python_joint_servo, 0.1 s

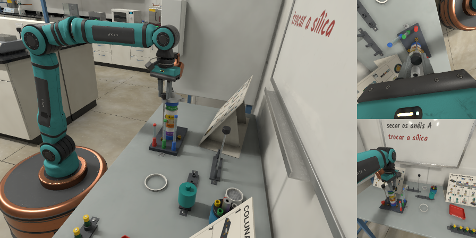R joints 4 2 87 0 91 -77, 674 -39 248, 0 0 -100, -96 29 0, 26. Camera 855 -831 588, -12 87 -49, 98 18 7
arm.servo_j([0.063, 0.030, 1.510, -0.001, 1.594, -1.342])
arm.gripper.move(0.026)

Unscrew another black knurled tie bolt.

arm.servo_j([0.064, 0.031, 1.511, 0.000, 1.595, -1.911])
arm.gripper.move(0.016)
